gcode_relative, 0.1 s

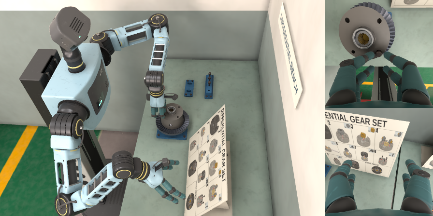R 469 -340 260, 69 19 -70, 27 -96 0, 112, tips 18 -66 131, 19 65 131, -19 65 132, -19 -66 131. L 342 59 145, 0 0 -100, 2 -100 0, 19, tips 19 18 131, 19 -17 131, -19 -18 131, -19 17 131. Base. Camera 576 -836 1223, -16 64 -75, 99 14 -8

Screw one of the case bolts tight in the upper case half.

T1 G91 G1 X0.0 Y0.0 Z0.0 A0.0 B0.0 C0.0 S111.2
T2 G91 G1 X1.8 Y-3.0 Z-0.4 A0.0 B0.0 C12.6 S19.0
